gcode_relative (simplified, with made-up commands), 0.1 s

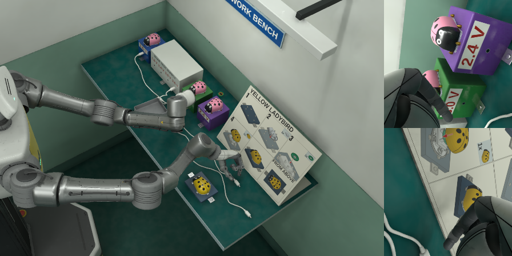R 869 -256 50, 17 -62 -77, 96 27 0, 11, tips 15 31 134, 16 70 135, 7 47 80, -11 43 71. L 762 147 102, -18 62 -76, -96 -28 -1, 10, tips 16 -32 134, 17 -70 136, 7 -47 80, -11 -44 71. Base. Camera 276 -1080 1661, 25 55 -80, 94 -34 6

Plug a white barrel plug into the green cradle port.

T1 G91 G1 X0.6 Y-0.4 Z-1.2 A0.0 B0.0 C-0.2 S11.5
